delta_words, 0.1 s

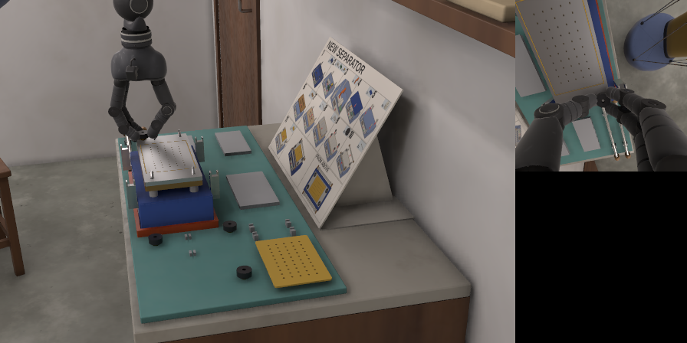R -246 515 1381, -1 100 0, -100 -1 9, 13, tips 0 -18 176, 15 17 178, -15 18 178. Base. Camera 650, -1 41 91, 100 2 0

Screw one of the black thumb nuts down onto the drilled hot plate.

R left 1 near 1 cw 25 close 13t500508497i500495498m500495498 B500500500
